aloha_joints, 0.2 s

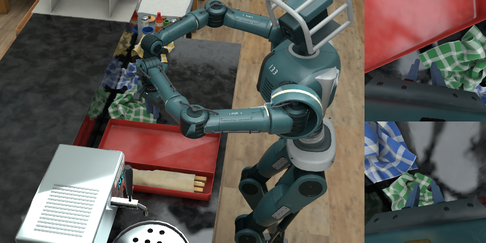R joints 97 13 -99 65 99 -86 -32, 558 -58 51, 0 0 -100, -99 12 0, 29. L joints 90 19 -88 75 90 -92 -71, 533 72 48, 0 1 -100, 79 -61 0, 29. Torso joints 418. Base. Camera 204 1533 1359, 11 -73 -67, -99 -16 1
[1.576, 0.326, -1.534, 1.311, 1.562, -1.614, -1.241, 0.26, 1.689, 0.228, -1.725, 1.139, 1.727, -1.499, -0.557, 0.26, 0.418, 0.000, 0.000, 0.000]

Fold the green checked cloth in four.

[1.568, 0.321, -1.534, 1.291, 1.553, -1.600, -1.256, 0.35, 1.683, 0.207, -1.726, 1.103, 1.726, -1.499, -0.545, 0.35, 0.418, 0.000, 0.000, 0.000]
